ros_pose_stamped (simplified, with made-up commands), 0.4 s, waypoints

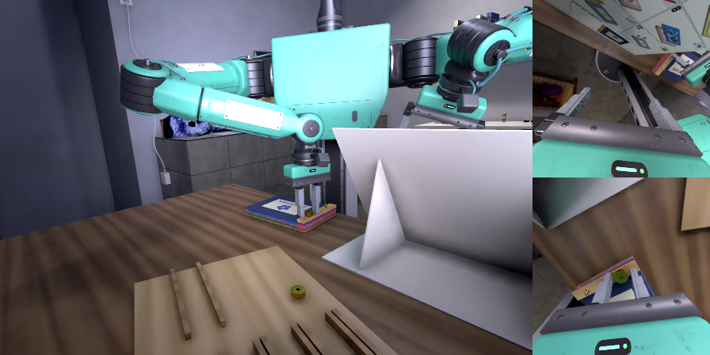R 319 -44 51, 1 0 -100, 65 -76 1, 34. L 343 218 206, -40 -23 -89, -20 -92 33, 110. Base. Camera 1034 52 312, -94 -27 -23, -26 96 -7
right_pose: {position: {x: 0.3188, y: -0.0439, z: 0.0513}, orientation: {x: 0.937, y: 0.348, z: 0.003, w: 0.001}}
right_gripper: {position: 0.0344}
left_pose: {position: {x: 0.3431, y: 0.2179, z: 0.2059}, orientation: {x: 0.962, y: -0.130, z: -0.190, w: 0.144}}
left_gripper: {position: 0.1100}
base: {forward: 0.0000, left: 0.0000, turn_left: 0.000}

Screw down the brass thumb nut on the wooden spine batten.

right_pose: {position: {x: 0.3186, y: -0.0441, z: 0.0507}, orientation: {x: 0.937, y: 0.349, z: 0.003, w: 0.002}}
right_gripper: {position: 0.0004}
left_pose: {position: {x: 0.3429, y: 0.2177, z: 0.2060}, orientation: {x: 0.962, y: -0.130, z: -0.190, w: 0.144}}
